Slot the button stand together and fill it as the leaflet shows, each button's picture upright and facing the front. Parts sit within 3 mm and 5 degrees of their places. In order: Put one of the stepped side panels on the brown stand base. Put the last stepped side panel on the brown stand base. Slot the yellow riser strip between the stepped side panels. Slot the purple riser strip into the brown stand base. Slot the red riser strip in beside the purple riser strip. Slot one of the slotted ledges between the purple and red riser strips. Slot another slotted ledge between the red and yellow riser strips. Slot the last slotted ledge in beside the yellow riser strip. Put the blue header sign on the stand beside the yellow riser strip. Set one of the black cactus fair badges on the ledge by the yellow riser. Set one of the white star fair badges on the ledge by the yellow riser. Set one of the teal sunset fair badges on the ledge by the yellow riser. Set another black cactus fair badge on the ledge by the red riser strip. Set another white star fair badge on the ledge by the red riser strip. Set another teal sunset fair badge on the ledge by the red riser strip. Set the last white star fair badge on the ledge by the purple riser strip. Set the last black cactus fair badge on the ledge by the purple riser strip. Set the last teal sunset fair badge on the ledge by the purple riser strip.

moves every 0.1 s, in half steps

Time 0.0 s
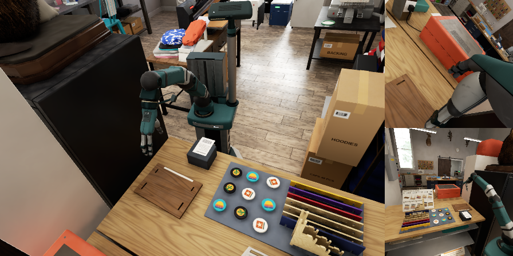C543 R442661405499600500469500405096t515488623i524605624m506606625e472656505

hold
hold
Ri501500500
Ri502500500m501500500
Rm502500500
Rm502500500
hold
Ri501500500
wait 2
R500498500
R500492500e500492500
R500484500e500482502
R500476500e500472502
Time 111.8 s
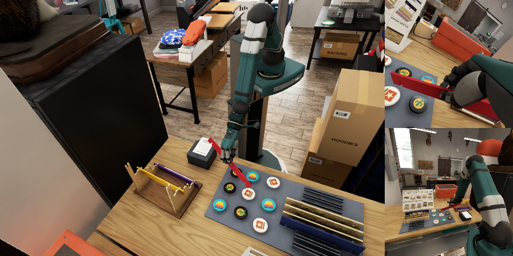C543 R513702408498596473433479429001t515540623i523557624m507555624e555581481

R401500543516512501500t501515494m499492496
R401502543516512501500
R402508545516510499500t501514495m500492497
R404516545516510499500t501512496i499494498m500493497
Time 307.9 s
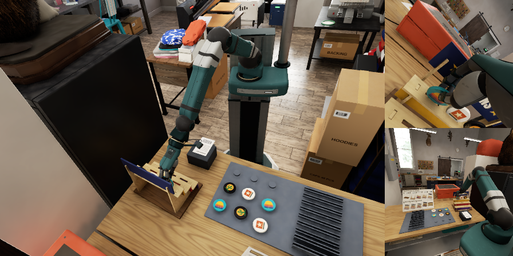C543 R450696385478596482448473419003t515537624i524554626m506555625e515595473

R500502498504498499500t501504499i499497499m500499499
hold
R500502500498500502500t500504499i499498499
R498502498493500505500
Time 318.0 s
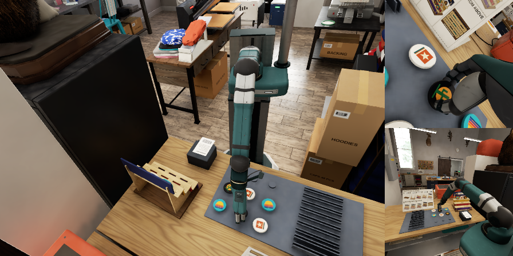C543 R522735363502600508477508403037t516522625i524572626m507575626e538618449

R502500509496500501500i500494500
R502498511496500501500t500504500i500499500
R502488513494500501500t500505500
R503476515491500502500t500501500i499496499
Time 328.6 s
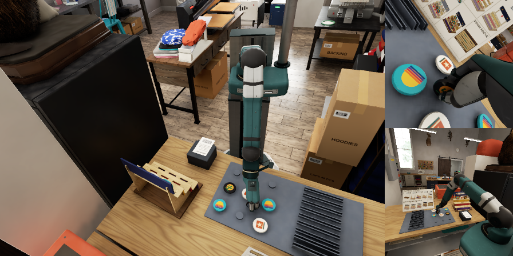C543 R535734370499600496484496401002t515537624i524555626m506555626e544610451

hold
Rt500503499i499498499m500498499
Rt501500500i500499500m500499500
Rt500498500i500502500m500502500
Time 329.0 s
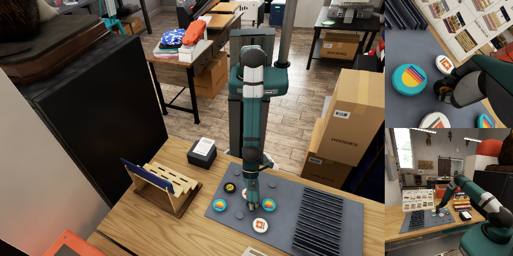C543 R535734370499600496484496401004t515536625i524555626m506555626e544610451

Rt500496500i500505500m500505500
hold
Ri500505500
Rt501500500i500502500
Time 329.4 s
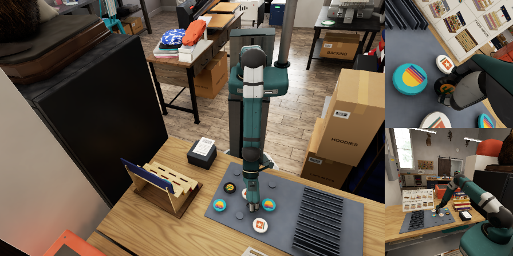C543 R535734370499600496484496401012t514533625i524560626m506560626e544611451

hold
R500492500
R500478500
R500468500
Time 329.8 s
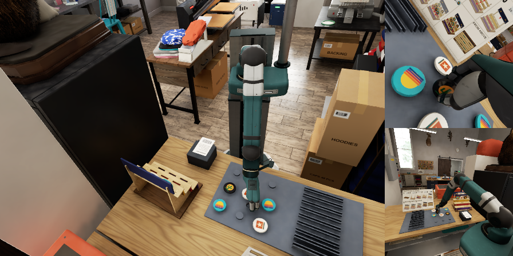C543 R535731370499600496484496401012t515534625i524560626m506560626e545609451

R500466500
R500474500
R500488500
hold
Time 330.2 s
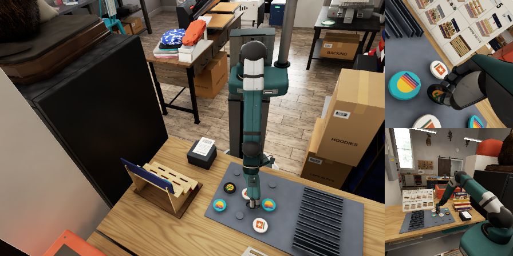C543 R535727370499600496484496401012t515534625i524560626m506560626e545605453

hold
Rt500506500i500494500m500494500
hold
Rt500506500i500493500m500494500
Rt500501499m500499499
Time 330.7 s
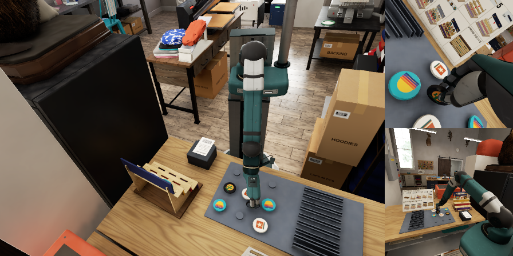C543 R535727370499600496484496401004t515537625i524556626m507556626e545605453

Rt500506498i499497498m500498498
Rt501510496i499496497m499496497
Rt501513496i499496498m499495498
hold
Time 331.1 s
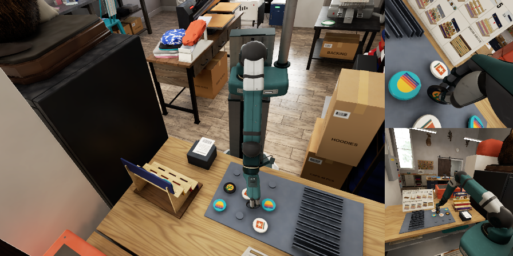C543 R535727370499600496484496401002t515538624i524555625m506555625e545605453

hold
R474474507498504502500t501509497
R446450517495508503500t501508497
R428446525495510503500
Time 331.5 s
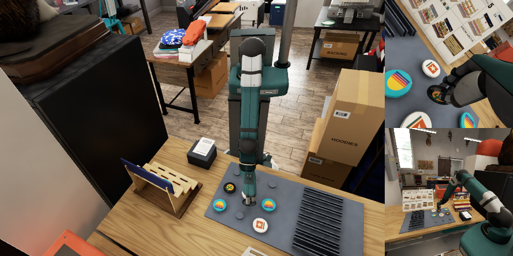C543 R530722371498600494482494402002t515538624i524555626m506555625e543601456

R418456528495512503500m500496498
R412462526495514503500t501508498
R409464528497514506500i499496499
R409462528497512506500
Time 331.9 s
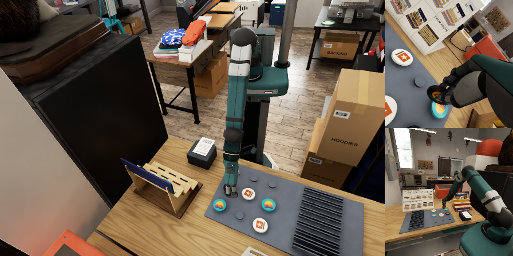C543 R511713377495599491472490405002t515537624i524555626m506555625e536594463

R411462528495514505500t501508498m500497499
R411462528495514505500
R409464530497514506500
R407468530497514506500
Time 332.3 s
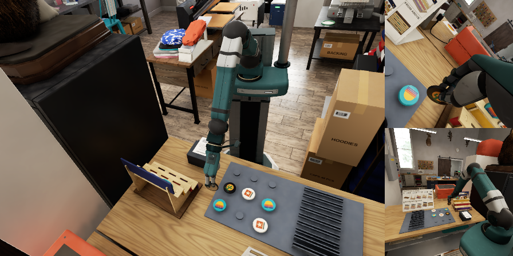C543 R492704383490599488463485408003t515538625i524555626m506556626e529590470

R407472530497514506500
R405478529497514508500
R405486531497514508500
R403494531497514508500
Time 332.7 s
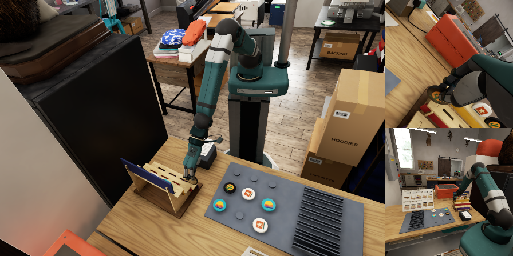C543 R472699390484598487454481413003t515538625i524555626m507556626e523589474

R407502530497512508500
R433514522497510506500
R463522514
R484522507
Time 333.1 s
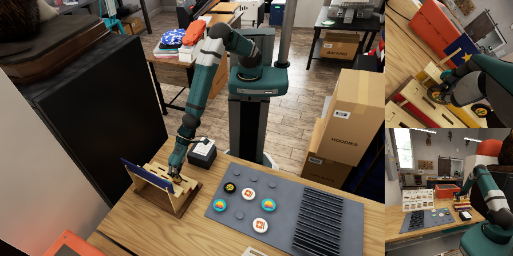C543 R457702394480597486449478417003t515538625i524555626m507556626e516593475

R493518503
R498508502500500500500
hold
R500500502
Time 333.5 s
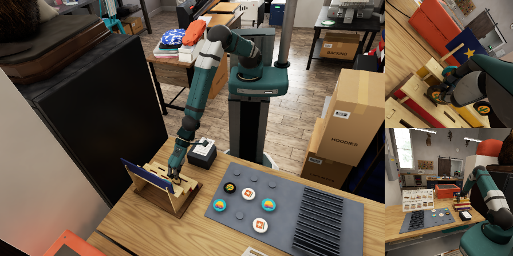C543 R456704394480597487449478417003t515538625i524555626m507556626e515594474

hold
hold
R500500502496502501500
R500502502491504502500
R500502502
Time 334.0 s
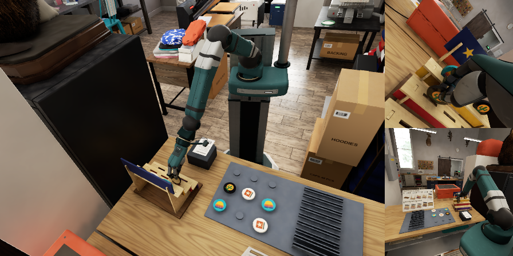C543 R456704395479596484448475419003t515538625i524555626m507556626e515594474

R502504502
R502504502
R502504502
R502504502
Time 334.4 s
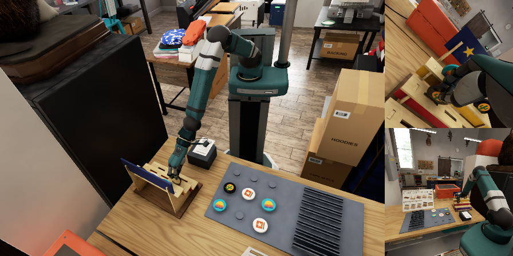C543 R456705395478596483448474419003t515538625i524555626m507556626e515594474

R500504500t502507497i499496498
hold
hold
R500500500
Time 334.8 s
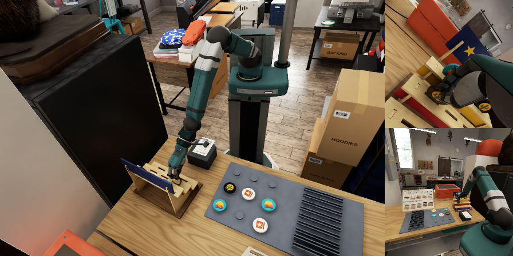C543 R456706395478596483447474419003t515537624i524555625m506555626e515595474

hold
hold
R502502500502496502500t501506499i499497499
R502504500503494507500m500498499
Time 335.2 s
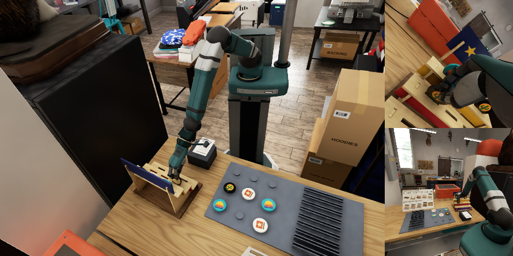C543 R457706395477596484449474418003t515537624i524555625m506555626e515595474

Rt501505499i499498499
R500502498
R499500496
R497500493
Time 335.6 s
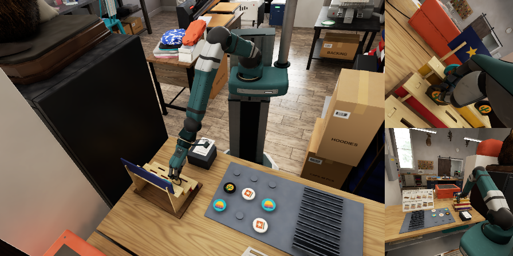C543 R456706395476596484450474417003t515537625i524555625m507555626e515595473

R495502495
R497504495
R497504495t501504499
R497504495
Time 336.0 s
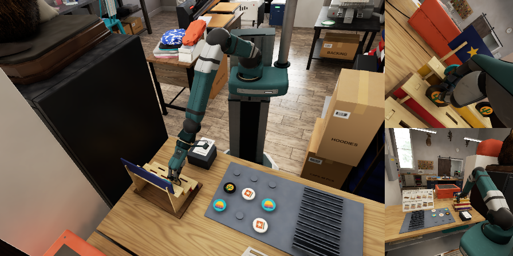C543 R456707394476596484450474417003t516537625i524556625m507556626e514596473

hold
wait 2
Rt500502500i500499500m500499500
Rt500501500i500499500m500499500
Rt500498500i500502500m500502500
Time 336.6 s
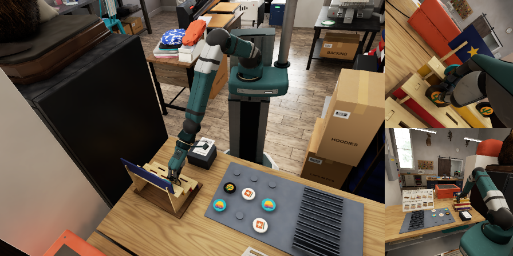C543 R455707393476596484450474417004t515537625i524556626m507556626e514597473

Rt500496500i500504500m500504500
hold
Ri500503500m500504500
hold
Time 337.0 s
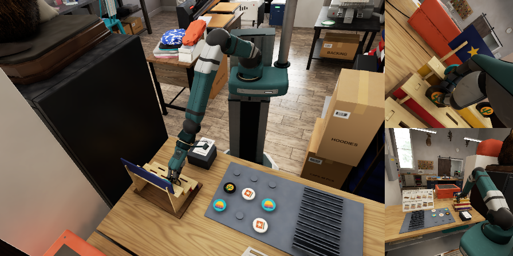C543 R455707393476596484450474417012t515533625i524560626m507561626e514597473

Rm500501499
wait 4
R502494500
R502488502
R502480502
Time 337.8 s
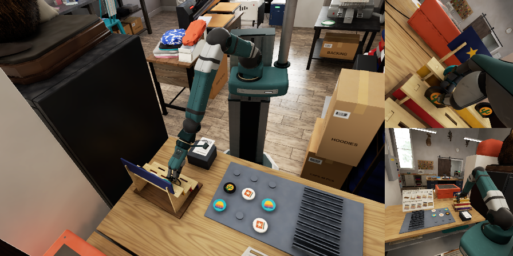C543 R456706394476596484450474417013t515533625i524560626m507561625e514596473

R502474502
R506470509
R511472518
R508482514
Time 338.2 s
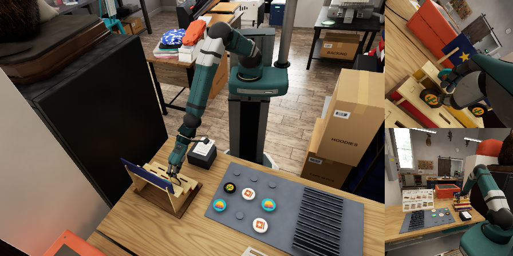C543 R457700396476596484450473417013t515533625i524560626m507561625e517591476

R503494505
hold
hold
R540502491505494497500t500495500i500505500m500505500
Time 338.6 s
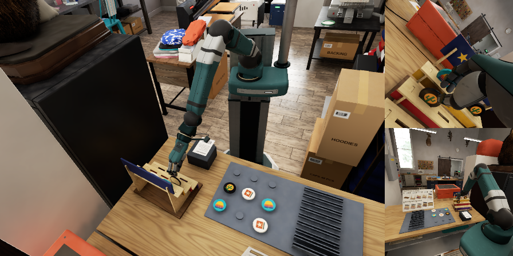C543 R457699396476596484450474417013t515533625i524560626m507561625e517590477

R581504482508488491500t500484500i500517500m500516500
R596504477510486490500
R596504477510486490500
R596506477510486488500t500495499
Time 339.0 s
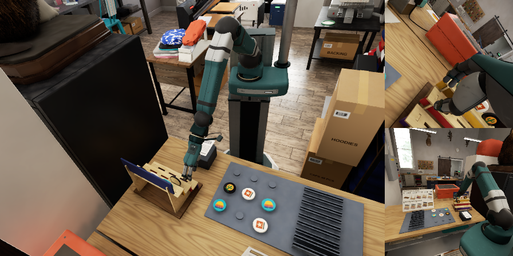C543 R476700392484598488457482411043t515519625i524576626m507576625e524587475

R596504475512486490500
R598506473512486490500
R595510469512486490500
R589516459512486492500
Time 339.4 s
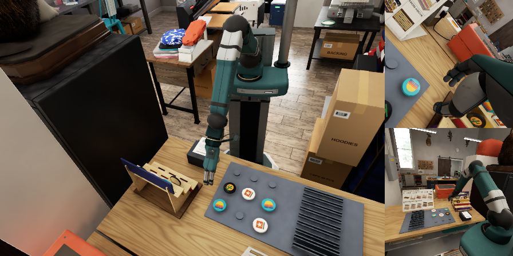C543 R497702387492600496466494406045t515517624i524577626m507577625e532586472

R584524450512486492500
R576530441509488494500
R569536433509488494500
R566538431509490494500
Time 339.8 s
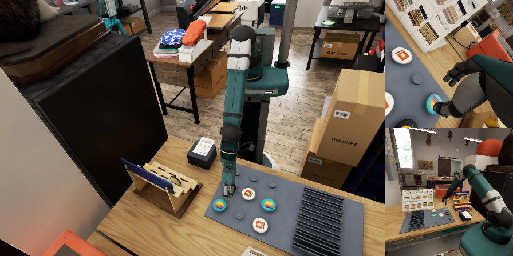C543 R514709375497600504476503403045t515517624i524577626m507577625e537594463

R566538431509490494500
R565538433511490496500
R563538432511490496500
R563540432509492496500
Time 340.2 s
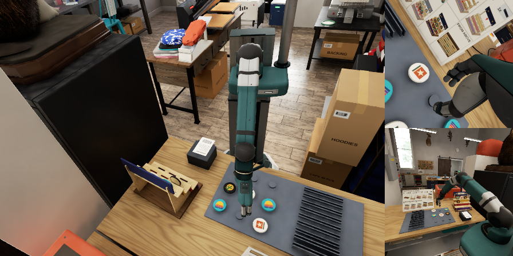C543 R527717360500599513484513402045t515517624i524577626m507577625e542609452

R561538434509492498500
R551530446507494497500
R537522462504496499500
R520510481
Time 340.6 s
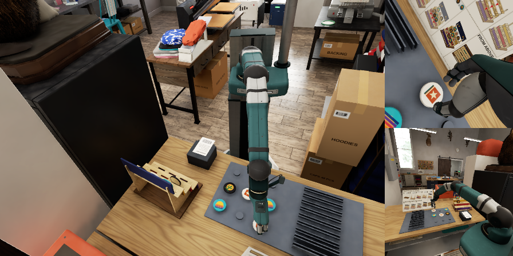C543 R538724348502598519489519403045t515517624i524577626m507577625e546626445

hold
hold
hold
R501526496
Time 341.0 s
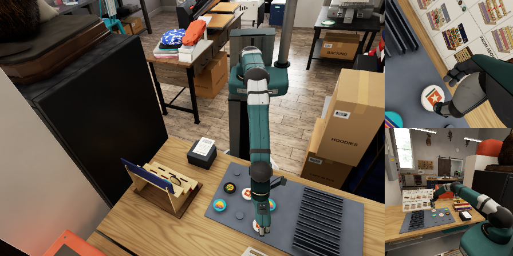C543 R539724348502598519489519402045t515517624i524577626m507577625e547627445

R499550494500502500500
R499546496
R500528502
R501514518
